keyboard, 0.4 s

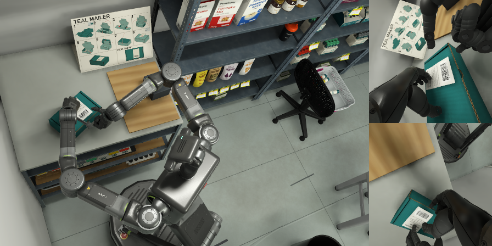R -73 1631 781, -71 50 50, 32 86 -39, 27, tips 15 18 124, 15 77 126, 7 43 74, -10 40 66, -21 39 60. L -197 1673 796, -32 95 8, -28 -1 -96, 73, tips 15 -3 124, 21 -92 125, 4 -91 126, -13 -91 122, -27 -91 108. Base. Camera 2620, 20 88 42, 98 -22 0

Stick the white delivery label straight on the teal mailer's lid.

R> d56 r27 w49 z7 L> r1 x1 index 0 1 0
